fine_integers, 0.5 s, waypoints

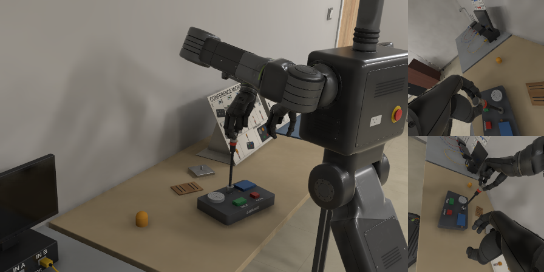R 320 -101 223, 0 0 -100, 39 92 0, 40, tips 15 19 124, 24 74 125, 6 74 126, -10 40 66, -21 39 59. L 352 101 254, 0 -1 -100, 33 -94 1, 13, tips 15 -33 124, 24 -61 125, 6 -62 125, -10 -43 56, -22 -41 51. Base. Camera -694 1148 799, 70 -62 -35, -65 -76 5
32005,-10055,22302,6328,30750,-11,4036,1496,1876,12413,2410,7423,12524,583,7400,12553,-968,4044,6589,-2131,3868,5947,35233,10144,25381,30855,5239,-50,1344,1527,-3313,12390,2380,-6085,12485,581,-6230,12494,-1024,-4276,5621,-2187,-4143,5123,0,0,0

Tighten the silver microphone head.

31996,-10040,22291,6324,30745,-32,4049,1483,1805,12410,2409,7431,12522,581,7407,12550,-969,4040,6531,-2061,3871,5890,35198,10198,25388,31161,3766,98,2078,1481,-2877,12437,2319,-6517,12525,578,-6606,12484,-1038,-4305,5606,-2117,-4052,5198,41,31,-3
